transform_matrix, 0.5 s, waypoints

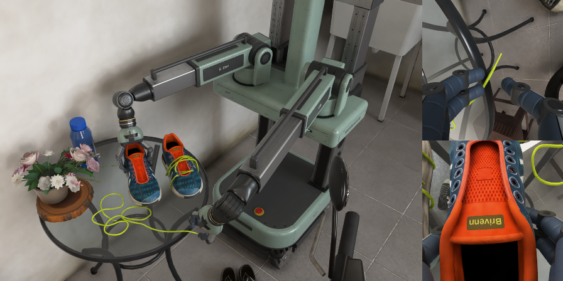R 671 -212 731, 23 41 -88, 87 -50 0, 73, tips 0 -49 145, 12 42 146, -12 40 147. L 723 139 706, -3 -51 -86, 27 82 -50, 20, tips 0 19 145, 12 -18 147, -12 -18 147. Camera 1319 698 1758, -58 -50 -64, -65 76 1
right matrix: 0.439 0.867 0.234 0.671 0.764 -0.498 0.411 -0.212 0.472 -0.002 -0.881 0.731; gripper: 0.073; thumb: 0.000 -0.049 0.145; index: 0.012 0.042 0.146; middle: -0.012 0.040 0.147
left matrix: -0.962 0.272 -0.025 0.723 0.246 0.824 -0.510 0.139 -0.118 -0.497 -0.860 0.706; gripper: 0.020; thumb: 0.000 0.019 0.145; index: 0.012 -0.018 0.147; middle: -0.012 -0.018 0.147

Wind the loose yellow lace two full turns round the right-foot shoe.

right matrix: 0.440 0.867 0.233 0.671 0.763 -0.498 0.411 -0.212 0.473 -0.003 -0.881 0.731; gripper: 0.059; thumb: 0.000 -0.022 0.142; index: 0.012 0.019 0.143; middle: -0.012 0.020 0.143
left matrix: -0.784 -0.620 -0.024 0.722 -0.526 0.684 -0.505 0.139 0.329 -0.384 -0.863 0.706; gripper: 0.018; thumb: 0.000 0.018 0.145; index: 0.012 -0.017 0.147; middle: -0.012 -0.017 0.147
